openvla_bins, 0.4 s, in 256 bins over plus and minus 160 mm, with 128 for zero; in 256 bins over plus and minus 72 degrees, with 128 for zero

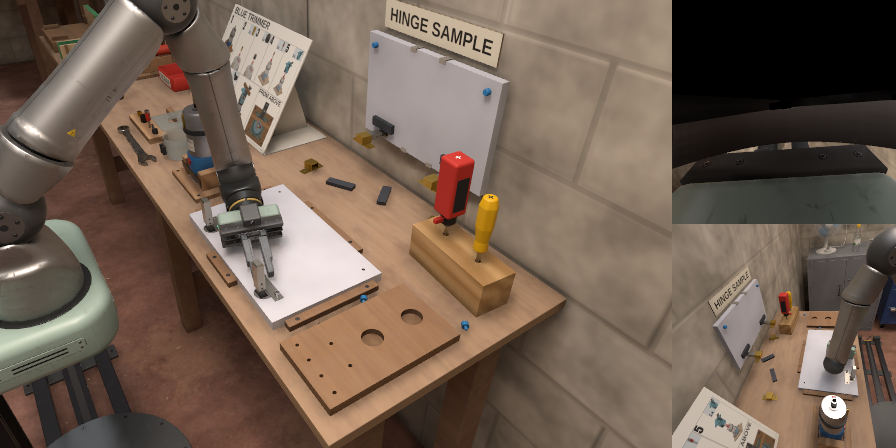R -127 80 890, 30 81 -51, 94 -18 28, 15. Camera 624, 1 -81 -58

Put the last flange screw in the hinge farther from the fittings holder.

128 123 127 129 128 128 34
